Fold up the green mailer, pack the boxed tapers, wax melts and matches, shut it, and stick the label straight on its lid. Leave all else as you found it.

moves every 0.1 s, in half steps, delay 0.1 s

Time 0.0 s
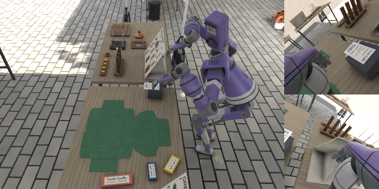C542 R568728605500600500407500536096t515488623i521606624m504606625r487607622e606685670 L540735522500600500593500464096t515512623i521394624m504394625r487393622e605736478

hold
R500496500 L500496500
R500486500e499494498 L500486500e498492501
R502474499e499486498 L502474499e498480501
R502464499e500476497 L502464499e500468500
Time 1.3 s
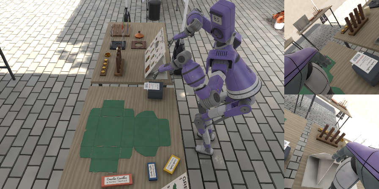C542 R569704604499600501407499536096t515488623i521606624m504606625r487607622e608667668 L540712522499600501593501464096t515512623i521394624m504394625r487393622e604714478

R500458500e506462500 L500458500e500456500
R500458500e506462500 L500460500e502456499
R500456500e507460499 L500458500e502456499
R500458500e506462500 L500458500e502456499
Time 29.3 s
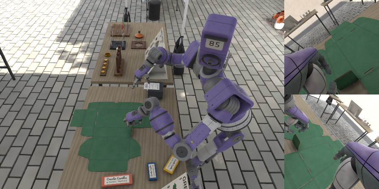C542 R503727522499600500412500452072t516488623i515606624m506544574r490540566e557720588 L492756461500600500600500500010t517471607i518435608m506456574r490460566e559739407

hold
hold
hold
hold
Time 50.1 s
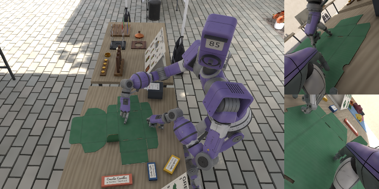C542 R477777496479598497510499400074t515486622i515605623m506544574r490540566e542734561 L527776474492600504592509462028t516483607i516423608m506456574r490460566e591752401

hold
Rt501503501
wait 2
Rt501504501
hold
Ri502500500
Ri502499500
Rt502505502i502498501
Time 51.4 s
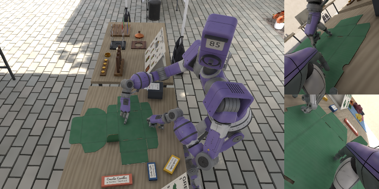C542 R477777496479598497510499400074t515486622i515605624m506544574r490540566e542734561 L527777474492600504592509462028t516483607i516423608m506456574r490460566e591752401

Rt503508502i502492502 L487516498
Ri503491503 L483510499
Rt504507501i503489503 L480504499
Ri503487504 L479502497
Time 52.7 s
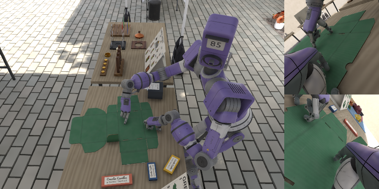C542 R477777496478597496510498400074t514484621i515604624m506544574r490540566e543734561 L522780474493600504592508462030t518485607i516423608m506456574r490460566e588751401

L483504499t496494498
hold
hold
Lt496493497
L486504499t495493497
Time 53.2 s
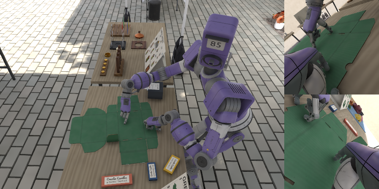C542 R477777496478597496510499400074t514485621i515604624m506544574r490540566e542734561 L522780474493600504592508462030t517485607i516423608m506456574r490460566e588751401

Rt507507502
Ri505488503 Lt496494497
Lt496494497
Ri506488503
Rt508507502
Lt497494497
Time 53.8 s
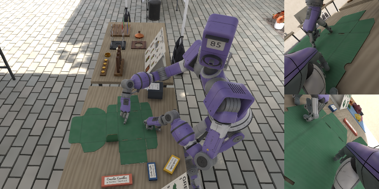C542 R476777496477597496509498400074t514484621i515603624m506544574r490540566e542734561 L522780473493600504592508462028t516483607i516423608m506456574r490460566e588751401

hold
L485500498
L483492499
L482484497500502503500
L480474499t497494496
Rt507507501i507488503 L477468498
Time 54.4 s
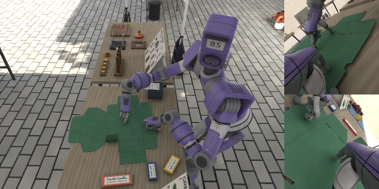C542 R476777496477597497509499400074t515484621i514603624m506544574r490540566e542734561 L521776473493600504592508462028t516483608i516423608m506456574r490460566e587751401

Rt506507501 L475462498502500506500
L472460498505500512500t497495495
Rt505508502 L475462498506500513500t500501499
L475466495505500514500t502505502
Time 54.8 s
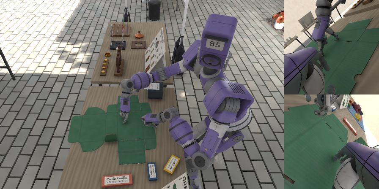C542 R476776496477597497509499400074t515484621i515604624m506544574r490540566e542734561 L516768473484598507591518462023t514478604i516423608m506456574r490460566e584750400

Rt504509503 L463474498506500516500t503506503
L451484498506500516500e488492492
Ri507488504 L444492496504500507500e470488497
L442498495500500497500
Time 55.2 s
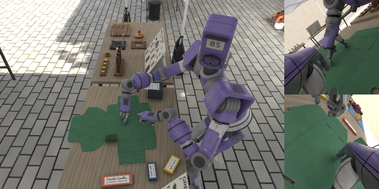C542 R476776496477597496508498400074t515484621i515603624m506544574r490540566e543734561 L507764472476597510589526463028t516483607i516423608m506456574r490460566e581748399

Rt504509502 L442502495498500491500
Rt504508502 L442508492496500493500
Ri508488503 L447514494
L455518494499500498500
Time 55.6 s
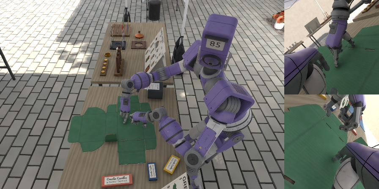C542 R476776496477597497508499400074t514485621i515603624m506544574r490540566e542734561 L496766471481598509590521463028t516483607i516423608m506456574r490460566e572746401

Rt504507501 L468516496
L479514497
L486508499
L500498500
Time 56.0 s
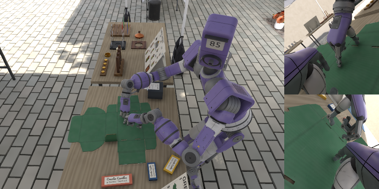C542 R476776496477597497508499400074t515485621i515604624m506544574r490540566e542734561 L491768470481598508590521463028t516483607i516423608m506456574r490460566e570745402

L530478501
Rt504507502 L557458498500502497500
L565446489499506496500
Rt504508502 L557450480498506494500
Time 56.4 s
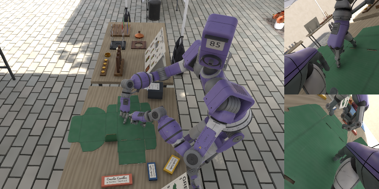C542 R476776496477597497508498400074t515484621i515603624m506544574r490540566e542734561 L502759468482598508590520460028t516483607i516423608m506456574r490460566e573745399

L532470485498504494500
hold
hold
hold
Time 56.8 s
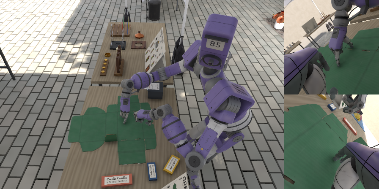C542 R476776496477597497508499400074t515485621i515604624m506544574r490540566e542734561 L505756467484598508590518459028t516483607i516423608m506456574r490460566e574743396

hold
Rt504509502
L496502501
hold
hold
hold
hold
hold
Rt504509503
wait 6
Rt504509502
hold
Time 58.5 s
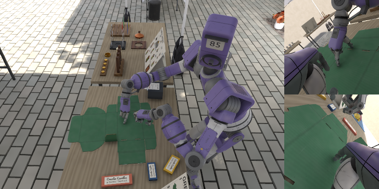C542 R476776496477597497508499400074t515485622i515603624m506544574r490540566e543734561 L505756467484598508590518459028t516483607i516423608m506456574r490460566e573743396

Rt504508501
Rt504507501
hold
hold
hold
hold
hold
hold
hold
hold
hold
hold
Rt504508502
hold
hold
hold
hold
hold
hold
hold
hold
Rt504509502
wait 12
Rt504509503
L509514519499500498500
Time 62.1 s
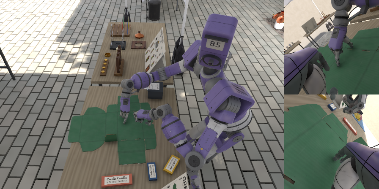C542 R476776496477597497508499400074t515485621i515604624m506544574r490540566e542734561 L505756467484598508590518459028t516483607i516423608m506456574r490460566e573743396

L530532553499500496500e502520536
Rt504510503i508488503 L546544577496500493500
L550548584496500493500
L548548583496498493500
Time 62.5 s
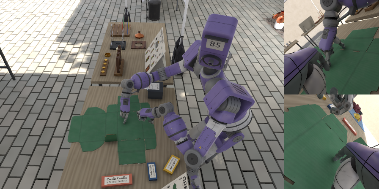C542 R476776496477597496508498400074t515484621i515603624m506544574r490540566e543734561 L513763479488599506590514459028t516483607i516423608m506456574r490460566e575749407

Rt504509502 L551550586498498491500
L539546566498500494500
Rt504508502 L516542531
Rt504507501 L501532504
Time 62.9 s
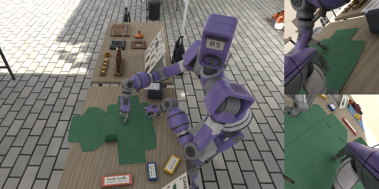C542 R476776496477597497508499400073t514485622i516604624m506544574r490540566e542734561 L523773494492600504591509459028t516483607i516423608m506456574r490460566e579754418

Rt504506501
L497504500
hold
hold
hold
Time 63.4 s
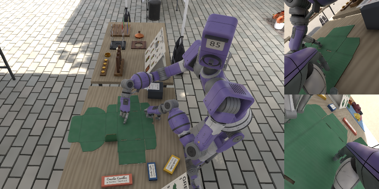C542 R476776496477597497508498400074t514485621i516603624m506544574r490540566e542734561 L523776494492600504591509459028t516483607i516423608m506456574r490460566e579754417

Ri507488503
hold
hold
Ri506488503
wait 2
L494512500
L492522499
L489522499e498498494
L489514499
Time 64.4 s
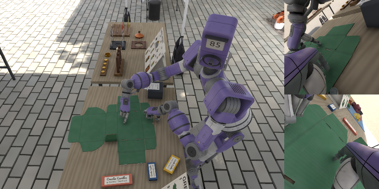C542 R476776496477597497508498400074t514485621i516604624m506544574r490540566e542734561 L521779494492600504591509459028t516483607i516423608m506456574r490460566e580754416

L483508499
L480504499
L479502497t499500500
L482502497
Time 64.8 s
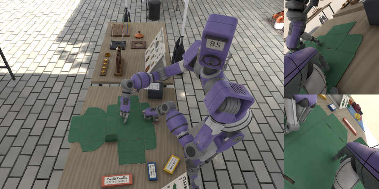C542 R476776496477597497508498400074t514485621i516603624m506544574r490540566e542734561 L519780494492600504591509459029t517484607i516423608m506456574r490460566e578753416

L483504499
Lt498497499
Lt497496499
Lt496496498
Lt496495498
Lt496494498
Lt496494498
Lt495494498
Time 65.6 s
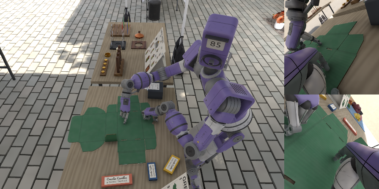C542 R476776496477597497508498400074t514485621i515603624m506544574r490540566e543734561 L519780494493600504591508459030t518485607i516423608m506456574r490460566e577753417

hold
Lt495494497
Lt495493497
L485502498
L482496497t495493497
L476488497
L473478497t494493496
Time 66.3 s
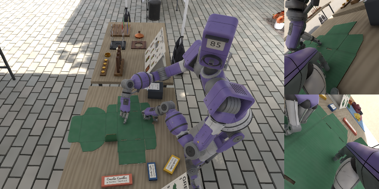C542 R476776496477597497508498400074t513485621i515604624m506544574r490540566e543734561 L518779494493600504591508459029t518484608i516423608m506456574r490460566e577753417

R508540503503496495500 L473470497
L473464497502500506500t493492495
L468460496505500512500t493492494
L464460495505500514500
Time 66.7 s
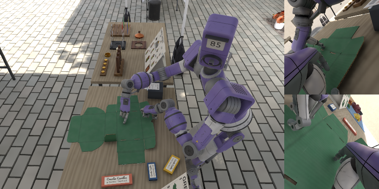C542 R476777496477597496509498400073t510486621i515603624m506544574r490540566e543734561 L516772493489599506591512459028t516483608i516423608m506456574r490460566e575752417

Rt509506502 L462462493506500516500
L467472486508500515500t503504502e493492477
L459478475507500518500t505507503e497490466
Rt509506502 L452488463e491484465
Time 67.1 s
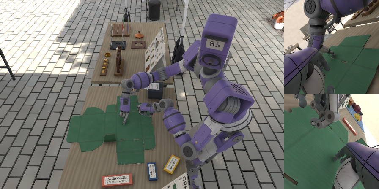C542 R476777496477597496509498400073t511486621i515603624m506544574r490540566e542734561 L507765490477597510588525461025t514480605i516423608m506456574r490460566e573750413

L447496451500500500500e480478465
L447504443498500491500
L448508437496500490500
Rt510506502 L455512436
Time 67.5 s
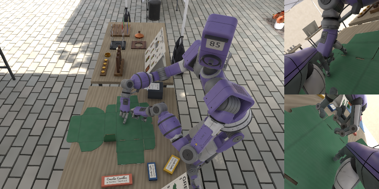C542 R476777496477597496509498400073t511486621i515603624m506544574r490540566e543734561 L495765477481598509589521460028t516483606i516423608m506456574r490460566e568745405

L460518439
Ri508488504 L469518461
L474516483
Ri508488503
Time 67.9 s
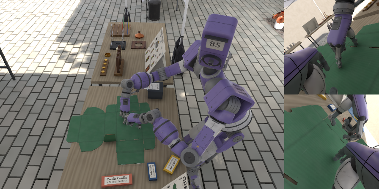C542 R475777496477597496509498400073t511486621i515603625m506544574r490540566e542734561 L489769470481598509589521460028t516483606i516423608m506456574r490460566e568743400

L498502501
L525480502
L552460499499502498500
L562448489499504496500
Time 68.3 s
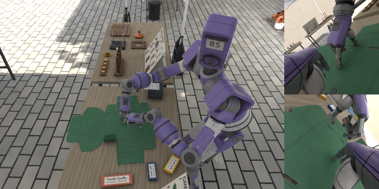C542 R475777496477597496509498400073t511486621i515603624m506544574r490540566e542734561 L497763470481598509589521459028t516483606i516423608m506456574r490460566e570743398

L558448478498506494500
L535466483498504494500
L512488492
hold
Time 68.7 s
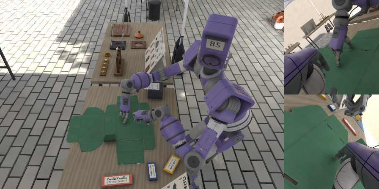C542 R475777496477597496509498400073t511486621i515603624m506544574r490540566e542734561 L504757467484598508589518457028t516483606i516423608m506456574r490460566e571741393

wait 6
Rt510506501
hold
hold
Rt510506502
hold
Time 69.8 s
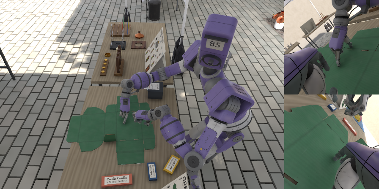C542 R475777496477597496509498400073t511485621i515603624m506544574r490540566e542734561 L503756467484598508589518457028t516483606i516423608m506456574r490460566e571741393

hold
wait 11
L520522535497500497500
L541540571498498494500e499530551
L549548587496498493500
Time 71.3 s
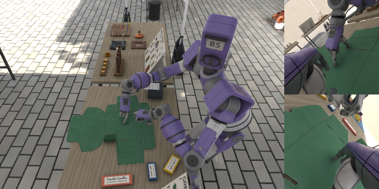C542 R475777496477597496509498400073t511486621i515603624m506544574r490540566e542734561 L509762476487599507589515457028t516483606i516423608m506456574r490460566e571744399

L551548586496498493500
L550548584496498493500
L546546577498498494500
L528544547499498496500
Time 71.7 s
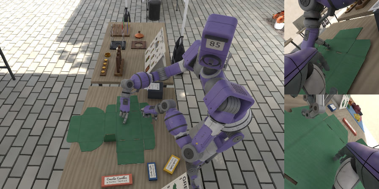C542 R475777496477597496509498400073t511486621i515603624m506544574r490540566e542734561 L520772493492600504591509459028t516483606i516423608m506456574r490460566e574751414

L509538516
L498524501
hold
L497502500
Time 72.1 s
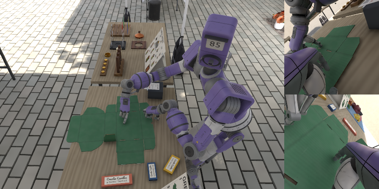C542 R475777496477597496509498400073t511486621i515603624m506544574r490540566e542734561 L521776494492600504591509459028t516483606i516423608m506456574r490460566e576752415

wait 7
Rt511506502
hold
R514542504 L497510500
R517546504 L494520500
R518546505 L492522499
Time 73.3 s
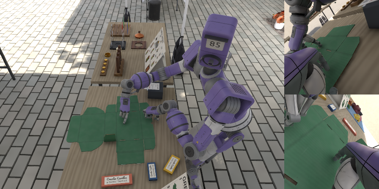C542 R476777496476597496509498400073t511485621i515603624m506544574r490540566e543734561 L520779493492600504591509459028t516483606i516423608m506456574r490460566e577753415

L489516499
L485510498
L480504499
L479502500e485494498
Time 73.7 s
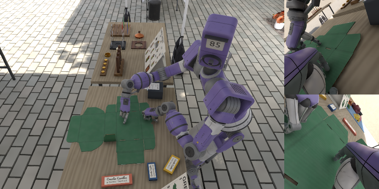C542 R476777496476597496509498400073t510486621i515603624m506544574r490540566e543734561 L518780493492600504591509459027t516483606i516424607m506456574r490460566e576752415

L480502499
L483502496
Ri509488504
hold
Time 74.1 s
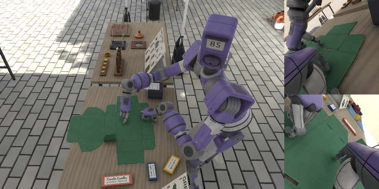C542 R476777496476597496509498400072t510486621i514603624m506544574r490540566e543734561 L516780493493600504591509459030t518485607i516423608m506456574r490460566e574751415

Lt497497499
Ri510488503
Lt496496499
hold
Lt495496499
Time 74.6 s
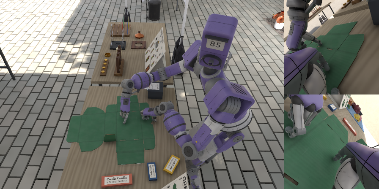C542 R476777496476597496509498400072t510486621i515603624m506544574r490540566e543734561 L516780493493600504591509459030t518485607i516423608m506456574r490460566e574752415

L489504499
Lt495495498
Lt495495498
Ri511488504
L493498498t495495498
L499492498t495494498
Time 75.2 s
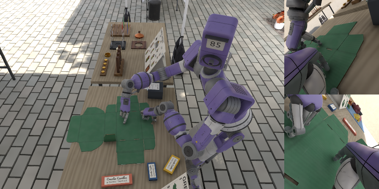C542 R476777496476597496508498400072t510486621i515603625m506544574r490540566e543734561 L517779493493600504591508459029t516484607i516423608m506456574r490460566e574752415

Ri510488503 L507492499
L518500500t496496498
Ri510489503 L514508501
Ri510488503 L500514500t501502500
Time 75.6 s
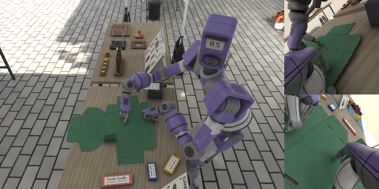C542 R476777496476597496508498400072t510486621i516603624m506544574r490540566e543734561 L520779493492600504591509459024t512479605i516423607m506456574r490460566e576752415

L489512499t503504501
Ri509488503 L483506499t504504501
L479504497t503503501
L477506498
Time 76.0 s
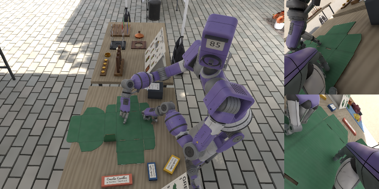C542 R476777496476597496508498400072t510486621i516603624m506544574r490540566e543734561 L517780493492600504591509459029t517484607i516423608m506456574r490460566e575752415

L482506497
R515546502
hold
Lt498497499
hold
Lt497496499
L489508499
L486508499
L485508498t496495499
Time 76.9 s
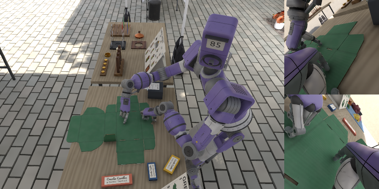C542 R476777496476597496508498400072t510486621i516603624m506544574r490540566e543734561 L516780493493600504591508459030t518485607i516423608m506456574r490460566e574752415

L485508498t496495498
Lt496494498
Lt495494498
Lt495493498
hold
Ri509488503 Lt494493498
Lt494493497
Lt494492497
Rt512506502
hold
L482502497
L482496497t494492497
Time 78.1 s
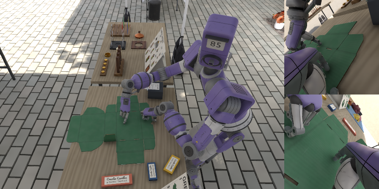C542 R476777496476597496508497400073t510486621i516603624m506544574r490540566e543734561 L517780493493600504591508459029t517484607i516423608m506456574r490460566e575752415

Ri508488504 L482494497
hold
Ri508488503
Lt493492495
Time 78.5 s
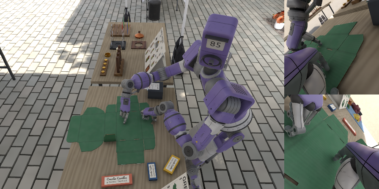C542 R476777496476597496509498400072t510486621i515603625m506544574r490540566e543734561 L517779493493600504591508459029t517484608i516423608m506456574r490460566e574752415

hold
Rt512505501
L482492497
Rt512506502 L485486498
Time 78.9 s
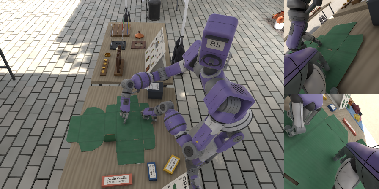C542 R476777496476597495509497400073t509486621i515603624m506544574r490540566e543734561 L517779493493600504591508459028t516483607i516423608m506456574r490460566e575752415

Rt511506502 L485486498t494492495
Lt494493495
R514546504
hold
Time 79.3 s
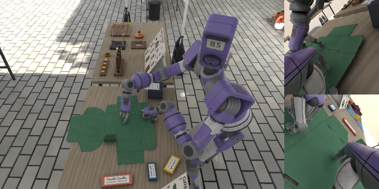C542 R476777496476597495508497400073t509486621i515603624m506544574r490540566e543734561 L517777493493600504591508459026t515481607i516423608m506456574r490460566e574752416

Rt512507502 Lt495495495
hold
L482494497
L482484497501500504500t496496496
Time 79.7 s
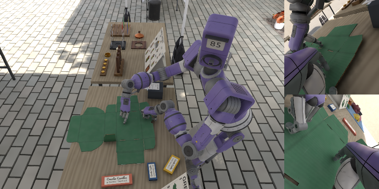C542 R476777496476597496508498400073t509486621i515604624m506544574r490540566e543734561 L517777493493600504591508459026t515481606i516423608m506456574r490460566e574752416

L483482496
Lt496497496
Lt496498497
Rt513506502
